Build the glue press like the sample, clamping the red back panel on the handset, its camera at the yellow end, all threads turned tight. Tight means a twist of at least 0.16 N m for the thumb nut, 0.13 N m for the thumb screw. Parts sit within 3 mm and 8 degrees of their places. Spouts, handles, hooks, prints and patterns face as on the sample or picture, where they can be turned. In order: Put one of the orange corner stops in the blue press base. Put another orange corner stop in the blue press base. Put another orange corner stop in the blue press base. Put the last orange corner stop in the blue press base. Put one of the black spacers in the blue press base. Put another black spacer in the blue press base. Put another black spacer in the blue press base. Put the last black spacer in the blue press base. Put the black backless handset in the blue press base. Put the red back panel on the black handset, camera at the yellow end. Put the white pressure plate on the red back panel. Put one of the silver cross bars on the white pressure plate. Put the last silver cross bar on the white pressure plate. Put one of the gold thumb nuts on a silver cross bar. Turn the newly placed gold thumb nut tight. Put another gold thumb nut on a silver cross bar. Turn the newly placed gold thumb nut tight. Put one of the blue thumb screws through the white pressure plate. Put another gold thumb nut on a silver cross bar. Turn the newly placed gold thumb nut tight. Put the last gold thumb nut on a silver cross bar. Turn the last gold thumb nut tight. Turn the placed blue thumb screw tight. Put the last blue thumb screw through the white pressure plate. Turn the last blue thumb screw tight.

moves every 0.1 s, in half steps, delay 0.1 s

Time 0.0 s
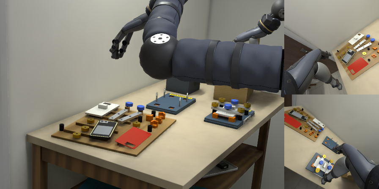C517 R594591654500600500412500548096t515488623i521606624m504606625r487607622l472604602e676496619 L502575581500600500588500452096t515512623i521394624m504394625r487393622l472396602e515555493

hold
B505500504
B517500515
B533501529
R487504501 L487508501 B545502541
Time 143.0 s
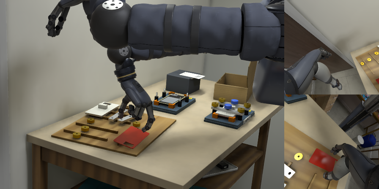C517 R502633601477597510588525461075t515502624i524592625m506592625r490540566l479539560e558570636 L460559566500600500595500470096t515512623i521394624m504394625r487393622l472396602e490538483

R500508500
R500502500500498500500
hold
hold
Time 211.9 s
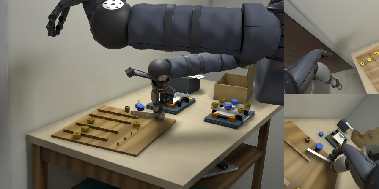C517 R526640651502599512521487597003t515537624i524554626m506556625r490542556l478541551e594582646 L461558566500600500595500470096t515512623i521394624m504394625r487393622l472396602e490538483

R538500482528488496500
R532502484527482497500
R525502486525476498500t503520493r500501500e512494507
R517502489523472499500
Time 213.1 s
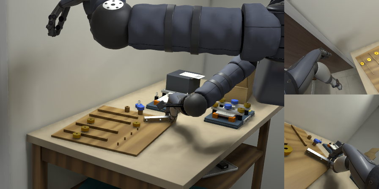C517 R534641646486584553483445582003t515537624i525554626m507556625r490543556l478542551e602582647 L461558566500600500595500470096t515512623i521394624m504394625r487393622l472396602e490538483

hold
R500498500t502510497i498494498m499495498
Rt499500500i500499500m500499500
R499496498494500499500t500498500i500501500m500501500
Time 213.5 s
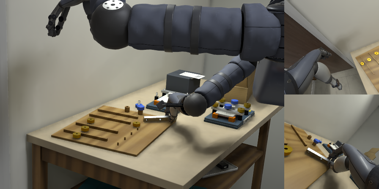C517 R534641647486584553483446582004t515536625i524555626m506556625r490543556l478542551e602581647 L461558566500600500595500470096t515512623i521394624m504394625r487393622l472396602e490538483

R501494497489500498500t500498500i500503500m500503500
R502496499482500495500t500497500i500504500m500504500
R500496500476500492500t500493500i500509500m500508500r500499502l500499501
R498494501470500491500t500489500i500513500m500511500r500500504l501498505
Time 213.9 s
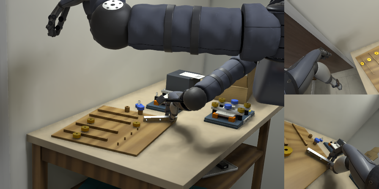C517 R534640646490590542481457588013t515532625i525560626m506561625r490543556l478542551e604578649 L461558566500600500595500470096t515512623i521394624m504394625r487393622l472396602e490538483

R497494502468498492500i499510499r500499504l500499503
R492496503467498493500l501498505
R486496500466500491500t500499500r500497504l501499504e501468516
R478494500471500493500r500498504
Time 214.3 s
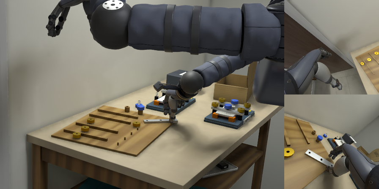C517 R533639645495598518479481596031t515524625i524570625m506570625r490541561l479539557e606572653 L461558566500600500595500470096t515512623i521394624m504394625r487393622l472396602e490538483

R474496500477500494500r500499505
R476498499481500496500r500500502l500500501
R480498499486500497500r500500502
R489498498493500497500l500500501
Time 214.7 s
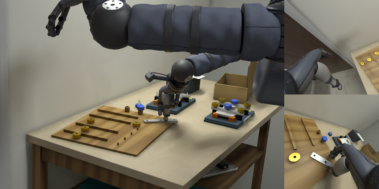C517 R528639644499600503478497598031t515524625i524570625m506570625r490540565l479539559e604570653 L461559566500600500595500470096t515512623i521394624m504394625r487393622l472396602e490538483

hold
hold
R500500500
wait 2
R500502500500498500500t500504499m500499500
R501506497500496500500t501511498i500496500m500496499r500500498l501500499
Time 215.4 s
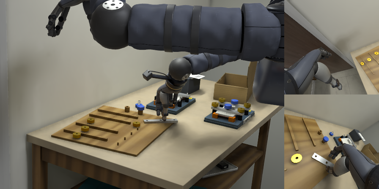C517 R527639644500600503478497597030t515525625i524570625m506569625r490540566l478539560e603570653 L461558566500600500595500470096t515512623i521394624m504394625r487393622l472396602e490538483

R502508496500496500500t500504499i500499500m500499499r500501500l501500500
R501510497t501509498i500496499m500496499r500501498l500500499
R499510498t499495501i500499500m500500501r500500501l500500501
R499510498
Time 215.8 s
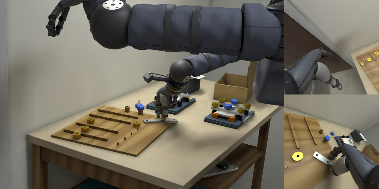C517 R527641644499600503476497597019t516533623i524566625m506566625r490541565l479539559e603571653 L461558566500600500595500470096t515512623i521394624m504394625r487393622l472396602e490538483

R502508499i500501501
hold
R500502500t500499500
Rt500499500
hold
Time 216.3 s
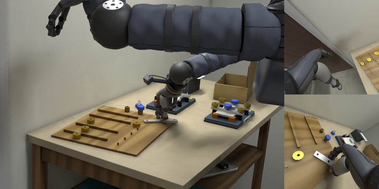C517 R527642644499600502476498597025t515527624i524567626m506567626r490540566l479539560e603571653 L461558566500600500595500470096t515512623i521394624m504394625r487393622l472396602e490538483

hold
Rt500504500i500494500m500494500
hold
Rt500504500i500494499m500494499
Rt500505500i500494500m500494500
Rt500501500i500494500m500494500
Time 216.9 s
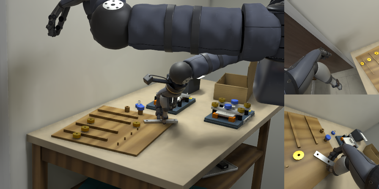C517 R527642643499600502476498597018t514528625i524561625m506561625r490540566l479539560e603571653 L461558566500600500595500470096t515512623i521394624m504394625r487393622l472396602e490538483

R501502502t501506498i500498499m500498499l500500499
Rt502516495i499495497m499495496r500500497l500500498
Rt503526491i498492496m499492495l501500497
Rt503527491i498489496m499490495r500500497
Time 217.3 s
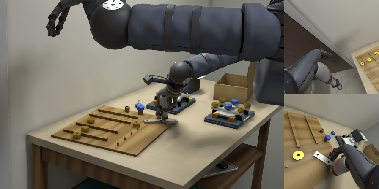C517 R527642644499600502476498597015t515530624i524560625m506560625r490540564l479539558e603571653 L461558566500600500595500470096t515512623i521394624m504394625r487393622l472396602e490538483

Ri498488496m500489495r500500497l501501497
Rr500500497
Rr500500497l500500498
Rr500500497l500500498
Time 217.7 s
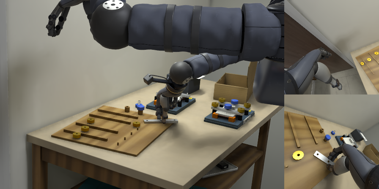C517 R527642644499600503476497597013t515531624i524560625m507559625r490540561l479540555e603571653 L461558566500600500595500470096t515512623i521394624m504394625r487393622l472396602e490538483

R498500501t502522492l500500498
R500500500t502515495i498493497m499494497r500501498l500501498
R500500500
R500496500t502514495m499493497
